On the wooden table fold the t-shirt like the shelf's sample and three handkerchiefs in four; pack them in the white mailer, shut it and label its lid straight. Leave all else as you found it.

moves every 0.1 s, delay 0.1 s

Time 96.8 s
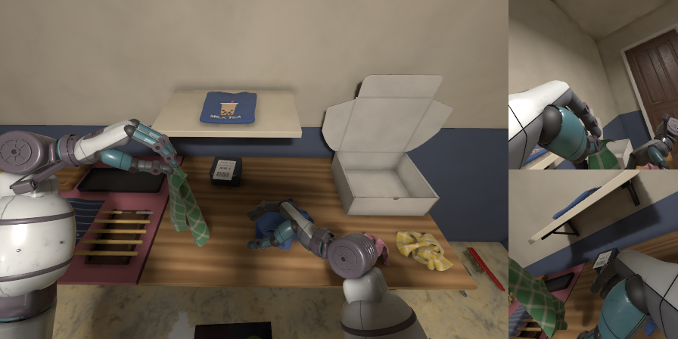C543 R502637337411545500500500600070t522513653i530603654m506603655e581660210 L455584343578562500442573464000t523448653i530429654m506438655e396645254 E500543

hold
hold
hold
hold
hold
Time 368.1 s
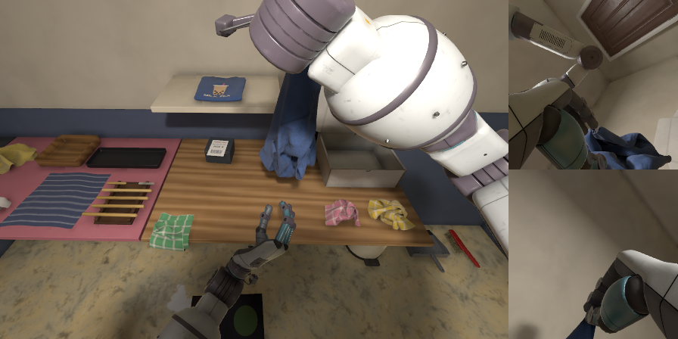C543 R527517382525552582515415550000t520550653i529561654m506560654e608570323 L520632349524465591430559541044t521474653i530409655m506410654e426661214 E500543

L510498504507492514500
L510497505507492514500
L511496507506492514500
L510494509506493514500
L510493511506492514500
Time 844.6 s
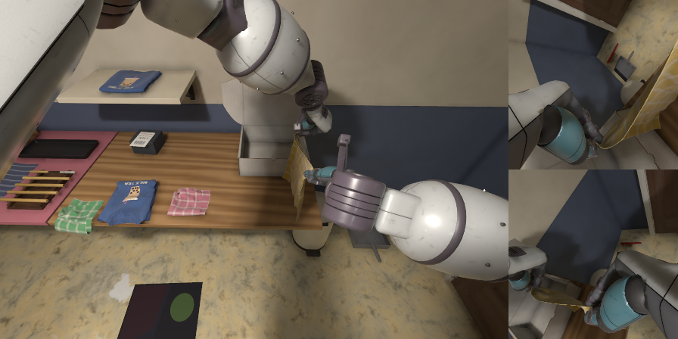C543 R542610362451549572585543529000t521549654i530564655m506560655e647592277 L542612418463573558408463488000t518452653i530440654m505440654e461501330 E500543

R501503500501500508500e501516482 L502504500500500508500e505512504
R501502500501500505500 L501503500500500505500e504509503
hold
hold
hold
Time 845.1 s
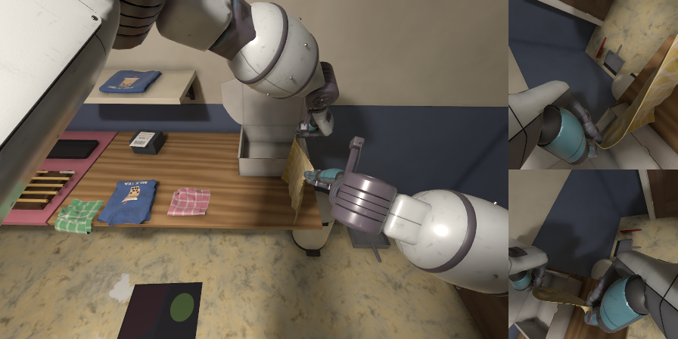C543 R542611362447545572582550529000t521549654i530564655m506560655e648596272 L542613418458570558411456488000t517452653i530440654m505440654e462504331 E500543

hold
hold
R500500500
hold
L499500500
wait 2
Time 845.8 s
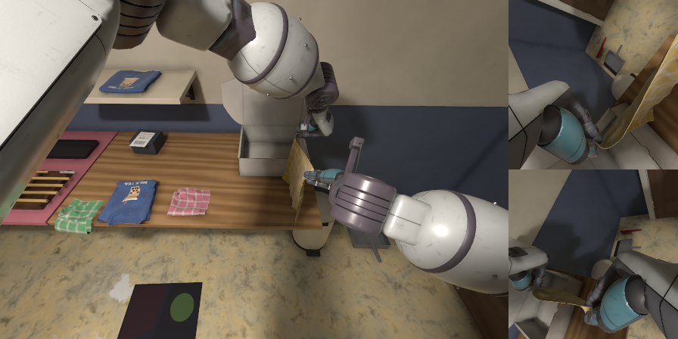C543 R542611362447545572582550529000t521549654i530564655m506560655e648596272 L542613418458570558411456488000t517452653i530440654m505440654e462504331 E500543

hold
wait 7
R499502500500500499500e495509499 L500502501497498499500e495508503
R498504500500500498500e492514499 L499504501494497498500e489518507
R496507500500500496500e490516500 L497507503490495496500e482529510
R495508501500500495500e488515503 L494507505488493495500e479535511
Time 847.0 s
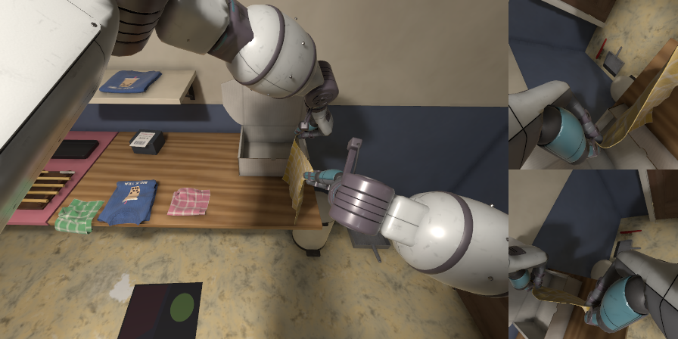C543 R541612362448546572583548529000t521549654i530564655m506560655e645601272 L542615418458574552411457488000t517452653i530441654m505440654e458511334 E500543

R493508501500500494500e485517505 L492508505488493494500e478537510
R490509501500500494500e482520506 L489509503490494494500e477535508
R485506501500500495500e476524507 L485506502495497495500e473525505
R481506500500501496500e471529507 L481506500498499496500e472515502
R478506499500501496500e467532506 L478506500500500496500e471507500
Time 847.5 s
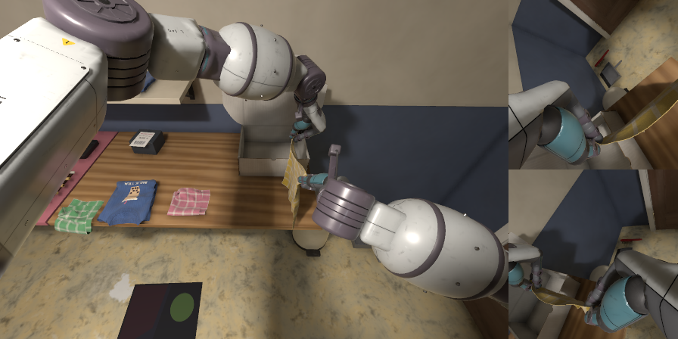C543 R536616363453551572587540529000t521549654i530564655m506560655e635612274 L537619419461585536408464486000t518452653i530441654m505440654e445526337 E500543

R477506499500500495500e466532505 L478505500500500495500e471503499
R478506500500500495500e465531505 L478505500500500495500
R478507500500500495500e464530503 L478507500500500495500
R478506500501500496500e464528502 L478506501500500496500
R477506500501500496500e464526500 L477505501500500496500
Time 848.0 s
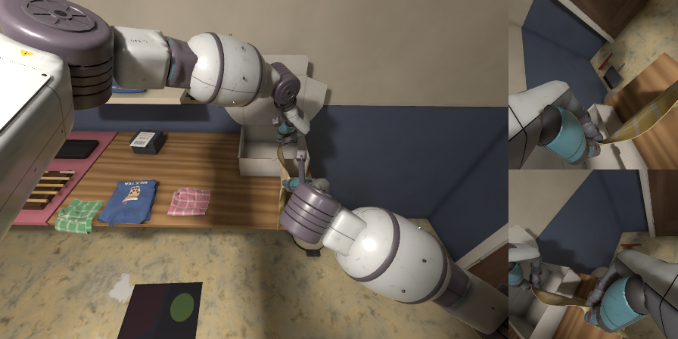C543 R526619363457555571590533529000t521549654i530564655m506560655e621625276 L527622419468588536405471486000t518452653i530441654m505440654e433527337 E500543

R478508500501501496500e464525498 L478508499499500496500
R479508500501501496500e465523496 L478508500500500495500
R480510500500500496500e467522493 L480510500500500495500
R480512500500500496500e467522491 L479512500500500496500
R480512500501500496500e468520490 L481511501500500496500
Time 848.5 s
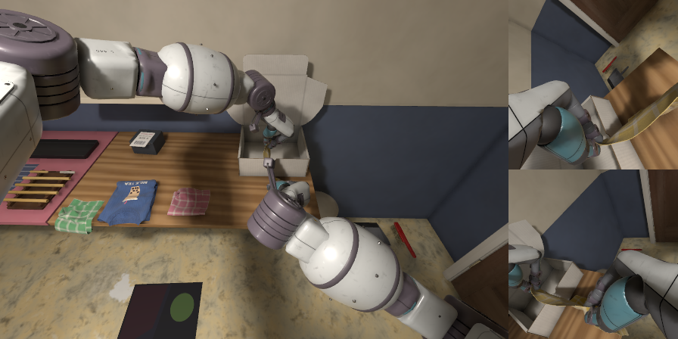C543 R515624363461558572592526529000t521548654i530563655m506560655e599640274 L515627419476590536403479486000t518453654i530441654m505440654e418532334 E500543

R481513500501500496500e468519488 L481512500500500496500
R481512500500500496500e468518487 L480513500499500497500
R481512500500500497500e468517486 L480511500500500497500
R482513500e471516485 L482512500
R482515499e477512488 L482514499
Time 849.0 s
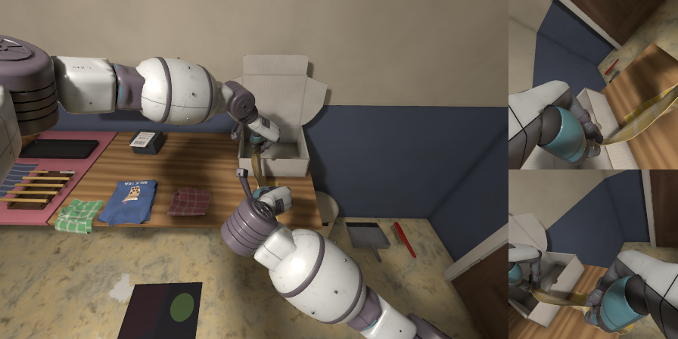C543 R505631363465561571594520529000t521548654i530563655m506560655e583649267 L505633419481591536402485486000t518453654i530441654m505440654e408538332 E500543

R482513500e482507493 L483513500
R483513500e480508490 L482511501
R483516499e476512484 L482515500
R483515499e478510486 L483515500
R483514500e485504493 L483514501
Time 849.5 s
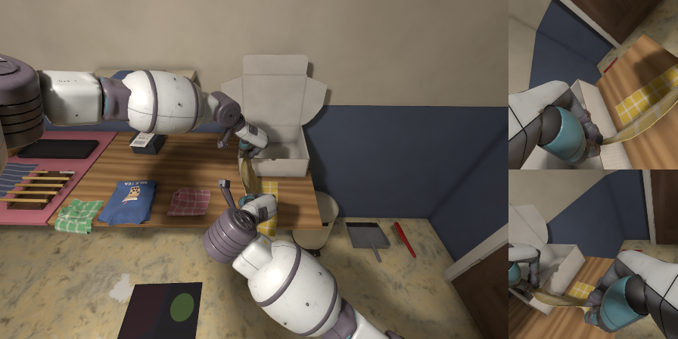C543 R495638363465561571594520529000t521548654i530563655m506560655e572654261 L496640419481592536402485487000t518453654i530441654m505440654e402542329 E500543

R484515500 L484515500
R486517500 L486518500
R486518500 L486518500
R485517500 L485516500
R486516500e492501499 L485516500
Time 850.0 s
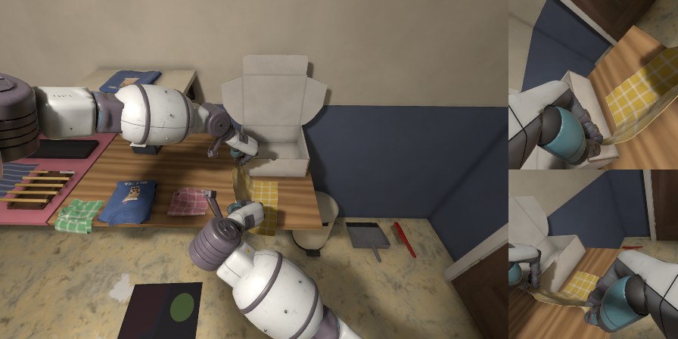C543 R487647363465560572594520529000t521548654i530563655m506560655e566656259 L487649419481592536402485487000t518453654i530441654m505440654e398547327 E500543

R488513499e494501500 L488514500
R492510500e496501500 L492510501
R496505500500500500500 L496505500
hold
hold
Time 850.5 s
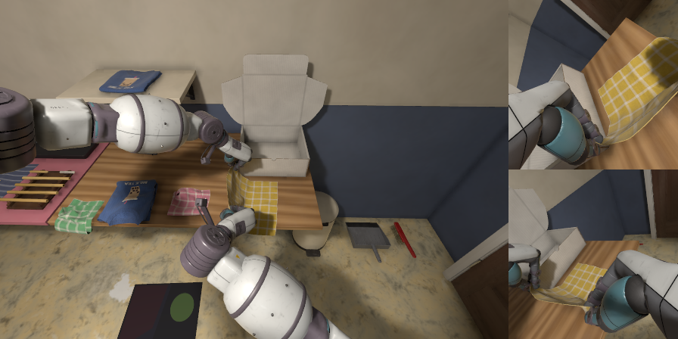C543 R483652363465560572594520529000t521548654i530563655m506560655e565656259 L483654419481592536402485487000t518453654i530441654m505440654e396550326 E500543

hold
hold
hold
R503500500500500501500 L503500500499499503500
R506501500500500503500 L507500500498499506500
R510501500500500506500 L513500500498500509500e526486512
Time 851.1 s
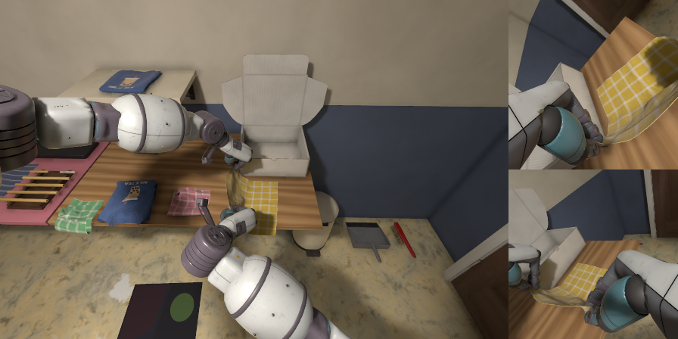C543 R484652363464560572593521529000t521548654i530563655m506560655e566656258 L484654419477591534403481486000t518453654i530441654m505440654e399549328 E500543

R512502500500500508500 L515501500498499511500e533484514
R513501500500500509500 L516501501498499513500e538485514
R514502499500500509500 L515502501497499513500e539489513
R514502499500500509500 L516502500497499513500
R513503500500500508500 L515503500498499513500
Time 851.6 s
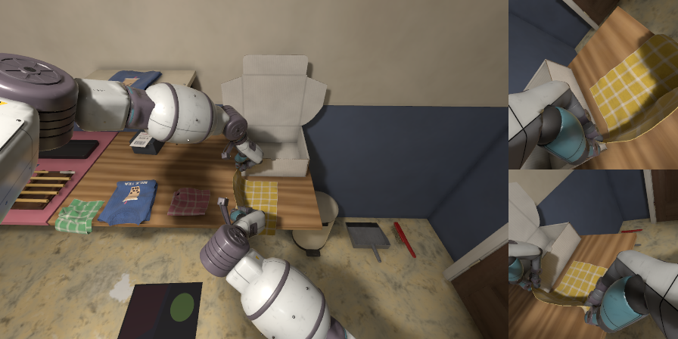C543 R490653363455554572589535529000t521549654i530564655m506560655e573657251 L490655419458586530409460486000t518452653i530441654m505440654e417543335 E500543

R514503500501500509500 L516503500499500514500
R514505500500500509500e518500487 L515504500500500514500e537503507
R515506500500500509500e519499488 L516504500500500514500e533511505
R515505500500500509500 L515505500500500513500e531517504
R514506499500500509500 L515507499500500513500e531519503
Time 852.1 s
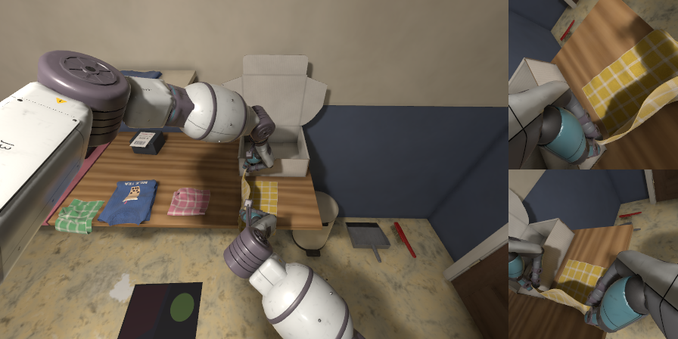C543 R497655363448545572582549529000t521549654i530564655m506560655e581657245 L497656419439573529421440486000t517452653i530441654m505440654e436546338 E500543

R515506500500500508500 L515507500501500512500e531521502
R515509500500500508500e508502477 L516508499501500511500e530522500
R516510500500500508500e500504470 L515509500500500510500
R514512499500500508500e501504471 L515511499500500509500
R515511499501500508500e501503473 L515510500500500508500
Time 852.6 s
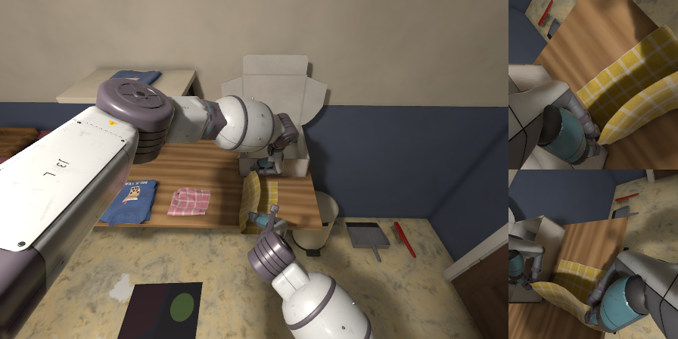C543 R504659363441537572574560529000t521549654i530564655m506560655e585658233 L505660419426561529434426486000t517452653i530441654m505440654e452556338 E500543

R516512500500500508500e497504473 L515511500500500508500e529519496
R515513500500500507500e500502477 L514511500500501507500e525524495
R513513500500501505500e507499485 L512512499501501505500e520526494
R512513500e510497490 L510510500501500503500e516523493
R509512499500500501500e508498493 L508511500500500502500e512520494
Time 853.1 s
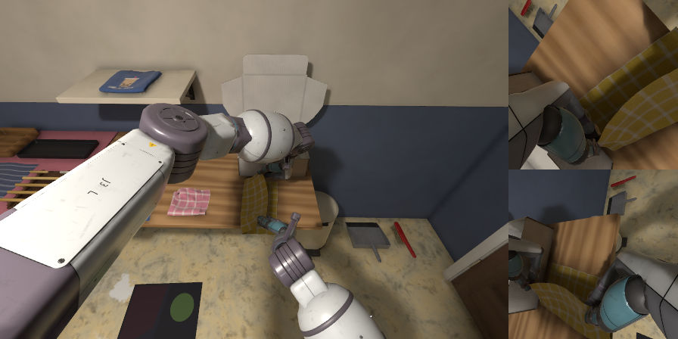C543 R512665363438531572567568529000t521549654i530564655m506560655e587659224 L511665419420553529442420486000t517452653i530441654m505440654e464567335 E500543

R506509499 L506508500e509514496
R503504500500500501500 L503504500e504506498
Le501501500
R500501500
hold
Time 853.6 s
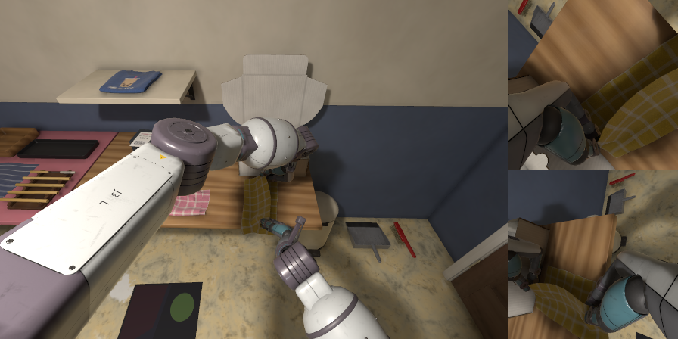C543 R513668363437530572567569529000t521549654i530564655m506560655e588658222 L513668419420552529443419486000t517452653i530441654m505440654e467571334 E500543

hold
hold
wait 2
R501501500 L501501500
R502504500 L502502500e502507498
R504506499 L503504500e503511497
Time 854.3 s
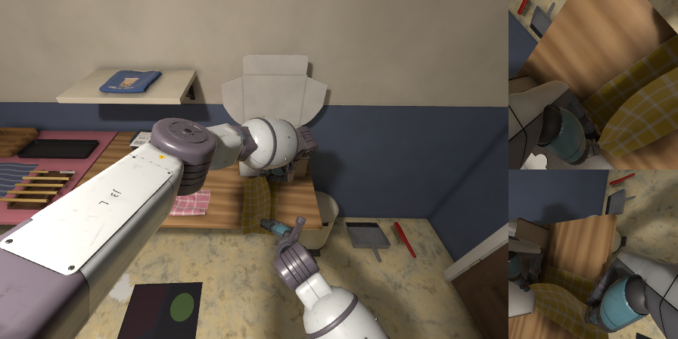C543 R514668363437530572567569529000t521549654i530564655m506560655e589658222 L513668419420552529443419486000t517452653i530441654m505440654e467572334 E500543

R505508499 L504506500e505512496
R505508500 L505506500e506511496
R505508500 L505506500501500501500e506510496
R505508500e498501494 L504506499e506510496
R504509499e493503491 L504506500e506509496
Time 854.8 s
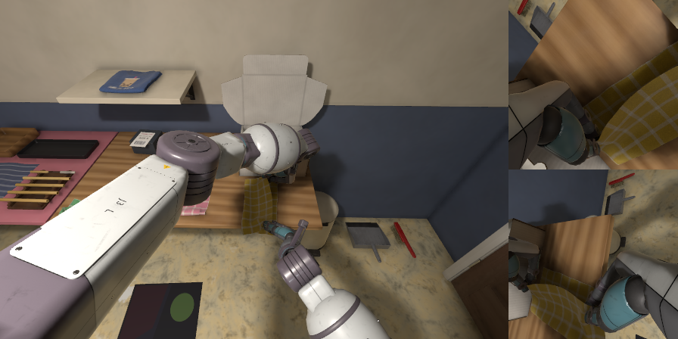C543 R516672363437530572567569529000t521549654i530564655m506560655e590658220 L515671419420552529443419486000t517452653i530441654m505440654e470578332 E500543

R503506500e490503490 L503504500e505508497
R503505500e490503491 L502504499e503508497
Re493502495 L501501500
L501500501
R500501499
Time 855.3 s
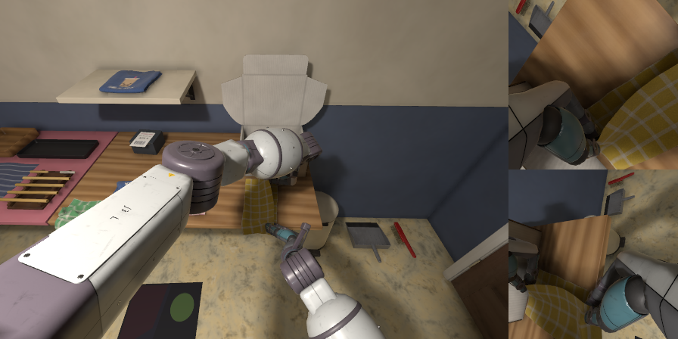C543 R517674363437530572567569529000t521549654i530564655m506560655e586659217 L517672419419551530443419486000t517452653i530441654m505440654e471580331 E500543

hold
hold
hold
R501500500 L501500500
R502501500 L503500500e503505498
L505500500e505507497
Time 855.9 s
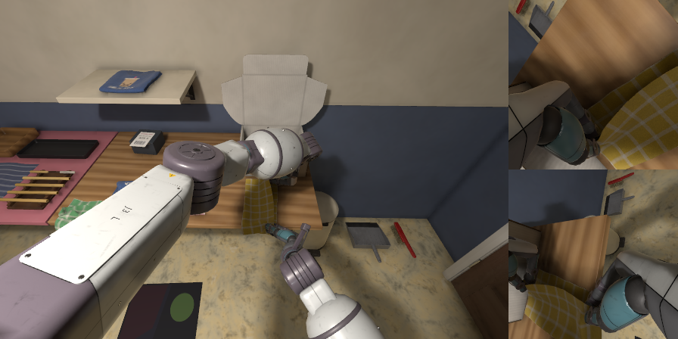C543 R518674362438530572567569529000t521549654i530564655m506560655e586659216 L517672419419551530443419486000t517452653i530441654m505440654e472581330 E500543

R502501500 L505501500e505506497
Le503503498
L501499500
hold
hold
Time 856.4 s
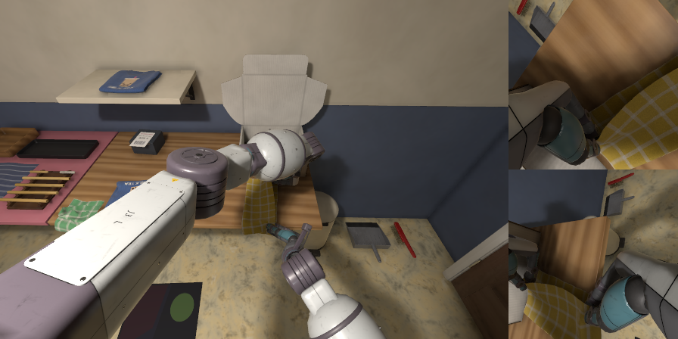C543 R518675362438530572567569529000t521549654i530564655m506560655e587659216 L519672419420551530443419486000t517452653i530441654m505440654e473583329 E500543

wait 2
Rt502514495i500489496m500498498 Lt505486495i500506497m501502498
Rt501504497i500500499m500506499 L501499500t505496498i500496501m501494500
Rt500492499i500511500m500513499 L501498500t504507499i500485502m500486500e500505498
R501499500t500488500i499511499m500514500 L501498500t504511500i500481502m500482501e500506498
Rt501486500i499516499m500515501 L501499500t504512500i500480500m500486500e500504499
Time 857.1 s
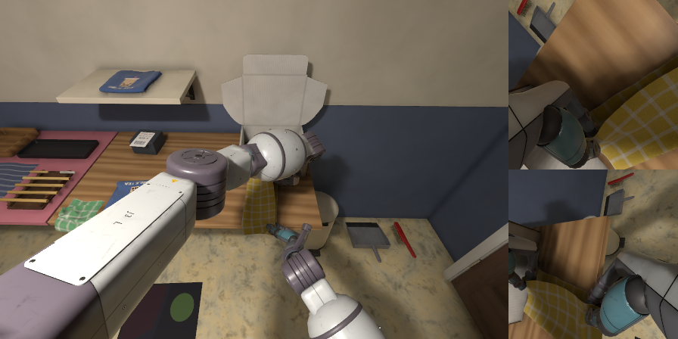C543 R518675362437530572567569529007t521544653i530571655m506571653e587659216 L519672419420551530443419486007t521457652i530431656m506428654e473584329 E500543

R502498499t500493501i500509500m500509501 L501498501500500500500t501507501i500489499m500493500e501500500
R502498498t500498500i500505500 L503497500i500496499
R503498498m500501500 L504497500
R505499497i500499500 L507498499t500499500i500501500
R507499496 L508499500
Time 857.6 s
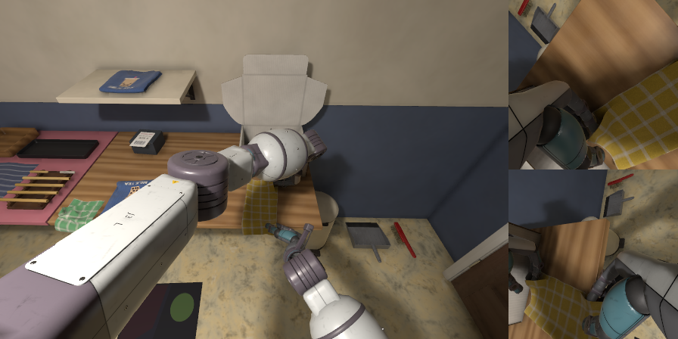C543 R520674362438530572567569529022t521537653i530580654m506579654e588658215 L521670419420552529443419486023t522464653i530420654m506421654e475584329 E500543

R508499494 L510499500
R509500494 L511499499
R510500494 L511498499
R511500493e512495493 L512498499
R511500492e513495492 L512497498
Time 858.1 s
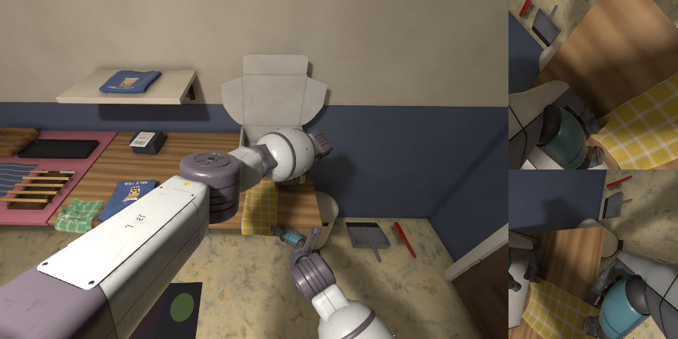C543 R525674358438530572567569529022t521537653i530579654m506579654e592657211 L526670419419552529443419486022t522463653i530421655m506421654e482583327 E500543

R512500492e512495491 L512495497
R512500491e511495490 L512492496
R512500491e511495490 L511487495
R512501490e512495489 L509480492
R511500490e511495489 L506477491
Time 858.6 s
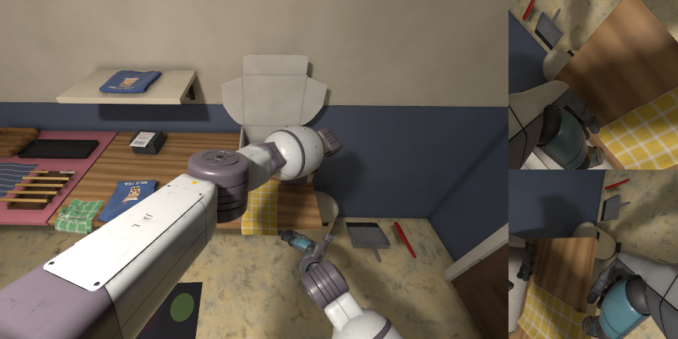C543 R531674353437530572567569529022t521537653i530579654m506579654e598654206 L532664416420551530443419486022t522463653i530421655m506421654e483581327 E500543

R506499494 L503482494
R502500498
hold
hold
R501500500502498499500t500498500i500502500m500502500 L497497499501503499500t500502500i500498500m500498500
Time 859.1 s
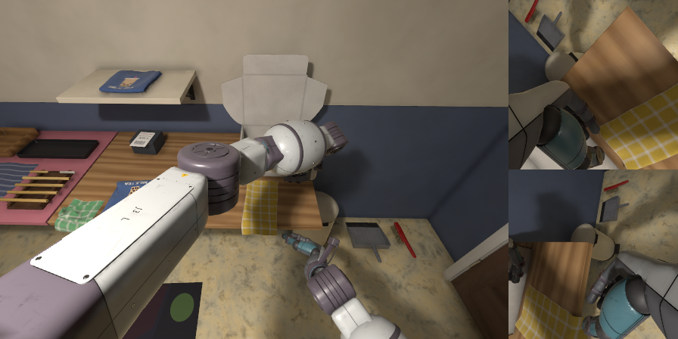C543 R533674352437530572567569529022t521537653i530579654m506579654e600653204 L533660414420551530443419486022t522463653i530421655m506421654e480579329 E500543

R502500499503497497500t500495500i500506500m500505500 L493494496503507498500t500506500i500495500m500494500
R504500498505495495500t500491500i500509500m500509500 L487490493506510496500t500509500i500491500m500491500e445502510
R504500499506493494500t500489500i500511500m500511500 L483488490507513494500t500511500i500489500m500489500e435507507
R505501499507492494500t500488500i500511500m500511500 L480487490507513493500t500511500i500489500m500489500e431506504
R505501499508492494500t500489500i500511500m500511500 L481488490507513492500t500511500i500489500m500489500
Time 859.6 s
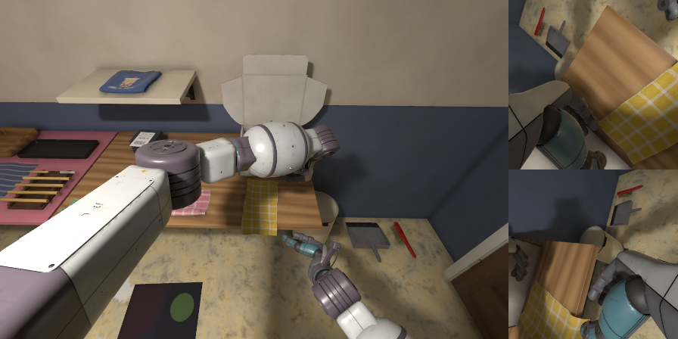C543 R534674352433529568568560542045t521525653i530591654m506591654e608650204 L527655411431554549434425490045t521475653i530409655m506409654e453581333 E500543

R505501498508492493500 L482489490507512490500i500493500
R505499499508492493500 L482488490507511488500
R504500499508492493500 L482489490506508486500m500499500
R503501499509493493500 L483490491504505485500
R503501499509494492500e509494497 L484491493503503484500
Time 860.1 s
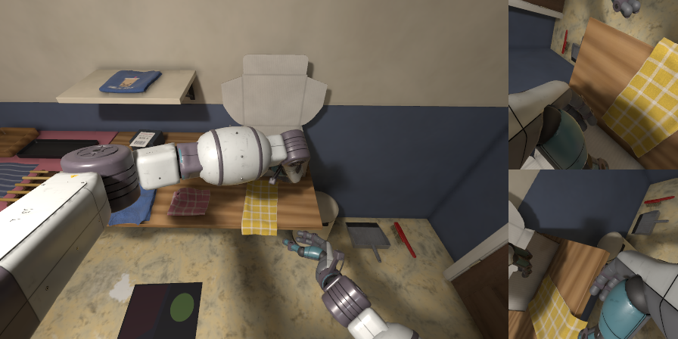C543 R536674351427529562568543559060t521518653i530598654m506598654e615645202 L520650406454560565418443495060t521482653i530402655m506401654e422582329 E500543

R503500499508494493500 L486493493502502483500
R503500499505496496500 L488494494501498483500
R502501499503498498500 L489494496499495484500
R501501499502499498500 L491496497498493484500e476509487
R501500499502498498500 L492497497498493484500
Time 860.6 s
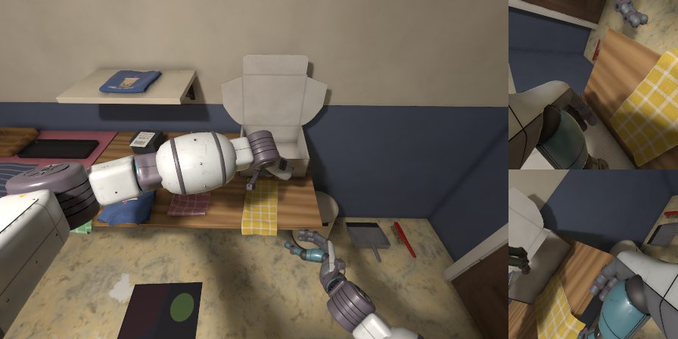C543 R537674350426529560567532567060t521518653i530598654m506598654e618643201 L514647403470571564405470490060t521482653i530402655m506402654e404587321 E500543

L493498497498493484500
R501501500502499499500 L494498497498493484500
R500501500502499499500 L494499498498493484500
R499501499502498498500 L494499497498493484500
R499500500502498498500 L494499498498493484500
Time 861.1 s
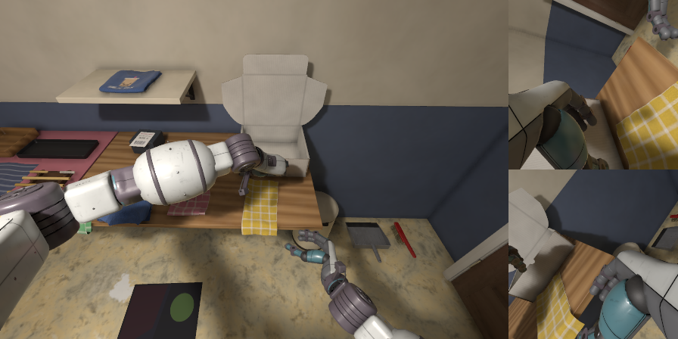C543 R537674350425529559566528570060t521518653i530598654m506598654e619643201 L512646401485581557403497478060t521482653i530402655m506402654e394595313 E500543

L495500497498493484500
R499500500502499499500 L494500498498493485500
R499500499502498499500 L494499497498494485500
R499501499502498498500 L494499497498493484500
R499501500 L493500497498493484500
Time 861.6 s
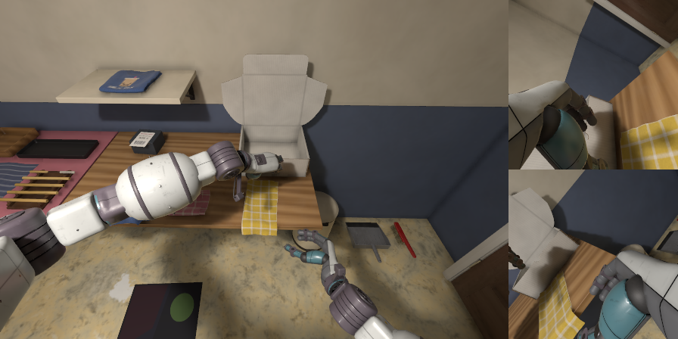C543 R537674349424529558564524573060t521518653i530598654m506598654e619643201 L510645400500585553408520467060t521482653i530402655m506402654e389602305 E500543

R498501500502499499500 L494501496499493484500
R498501500502498498500 L493500496499493484500
R498501499503498497500 L492501494499493484500
R498500500504498497500 L491500494500492485500
R497501499504497497500 L491501492501492485500
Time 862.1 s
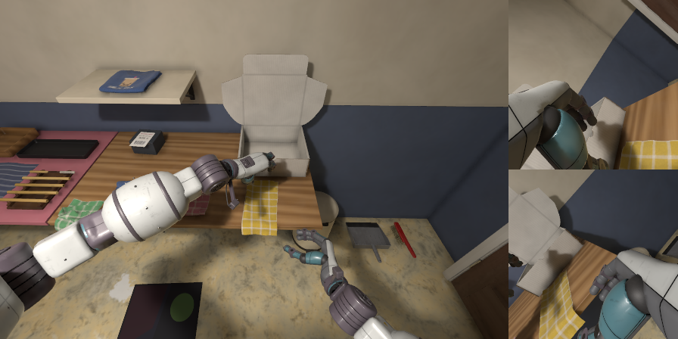C543 R536675349423530557563518576060t521518653i530598654m506598654e618643200 L507645397518584551423544454060t521482653i530402655m506401654e385613292 E500543

R498501499505496496500 L491500491503492486500
L494501494503494491500
R499501500
hold
hold
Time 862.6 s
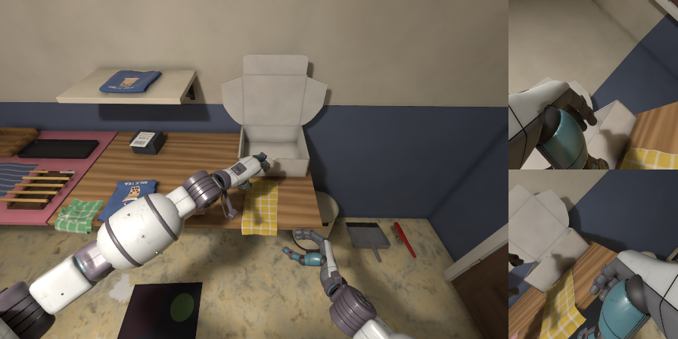C543 R535675349422530555560512579060t521518653i530598654m506598654e617644199 L505645395526579555436557449060t521482653i530402655m506401654e386626278 E500543

hold
hold
R499500499503498498500 L495500494501497494500
R497501498505497496500 L490500489502493488500
R496502498507496495500 L486502485503491486500
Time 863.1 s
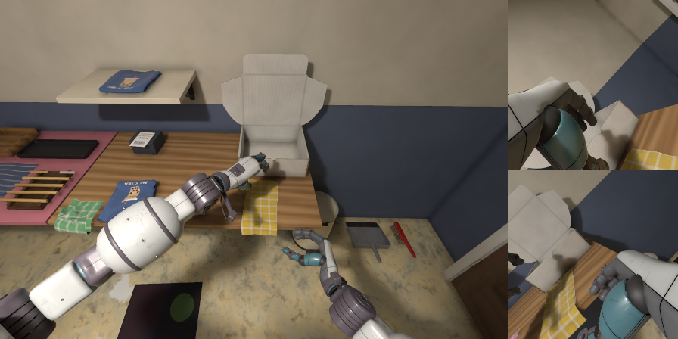C543 R534676348422531554559508581060t521518653i530598654m506598654e616644198 L503645393530577557443562447060t521482653i530402655m506402654e387632271 E500543

R496500499508495494500 L486500485505490486500
R496501499509495493500 L486502484506490486500
R496502500510495492500 L487504482507490487500
R495502500512494491500 L486505481507490488500
R495501500513494491500 L486507479507491489500
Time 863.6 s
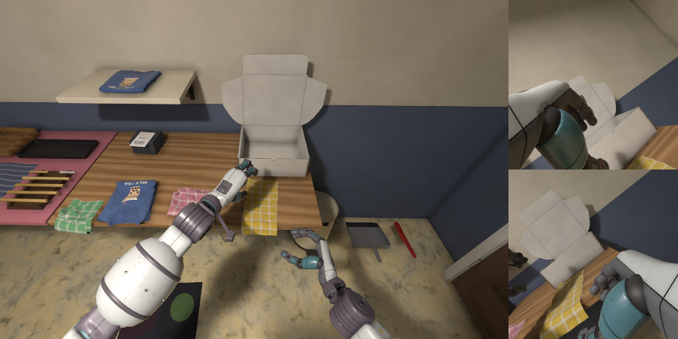C543 R532676348421532552550485585060t521518653i530598654m506598654e608648195 L496645385537562569469578446060t521482653i530402655m506401654e402651242 E500543

R495502499514495491500 L487508478507492490500
R494502500514495491500 L488509478508493491500
R493503500514495491500 L489510477507494492500
R494502501514496491500e451513493 L490511477507495493500
R494502500514497491500e449512495 L491512477507496494500
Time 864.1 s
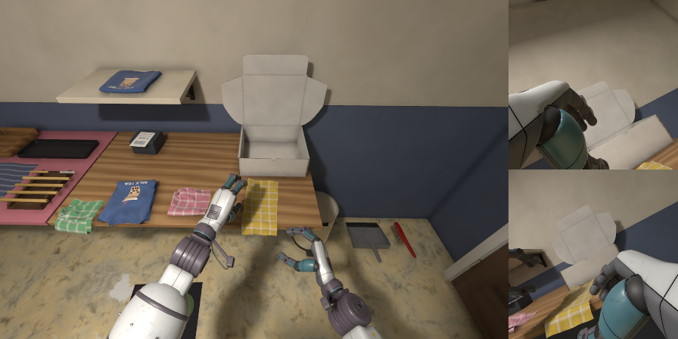C543 R529677348422533553537457582060t521518653i530598654m506598654e586655189 L490649374537547580488588454060t521482653i530402655m506401654e419660216 E500543

R494502500514497491500e453510499 L491513477507496495500
R493503500515497491500e458509503 L492514477507497495500
R493502501515498492500e468507507 L495514478507499495500
R494503502515498492500e480505509 L496516479507500496500
R494502502515498492500e489504511 L497517481508500497500
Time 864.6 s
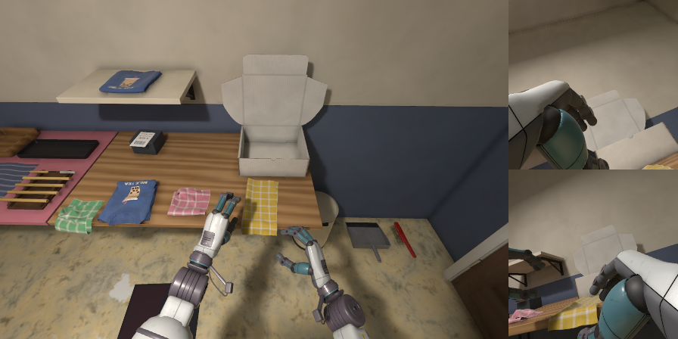C543 R526678349425530558525431568060t521518653i530598654m506598654e567659191 L486655362538534586497594465060t521482653i530402655m506402654e429660200 E500543

R494502502515499492500e493503511 L499518483507502498500
R494502502515499492500e495503512 L501519484507504498500
R493502502516500492500e496503513 L502519486507505499500e496499499
R493504501516500492500e498503513 L504522488506506499500e495500503
R493503502516501493500e500502514 L506522491506507499500e491500509
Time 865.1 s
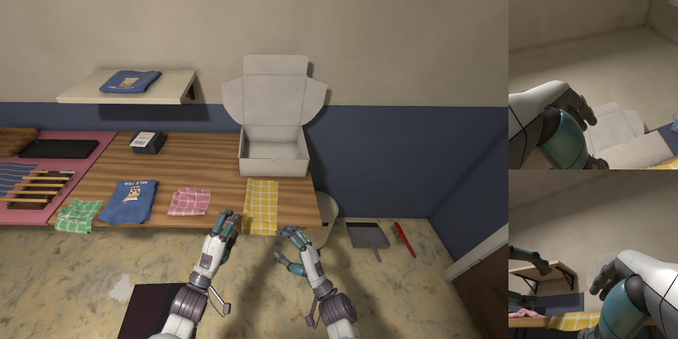C543 R523679350429524566512412545060t521518653i530598654m506598654e564661197 L487664354544521587499597477060t521482653i530402655m506402654e429659196 E500543

R494503502515501493500e502502515 L507522493506507499500
R493503502515501493500e503502515 L509523495506508500500
R493503502516502493500e504502516 L511523496506509500500
R493503502516502494500e504502517 L511522500507510500500
R494503502515502494500e504501517 L512522501506511500500
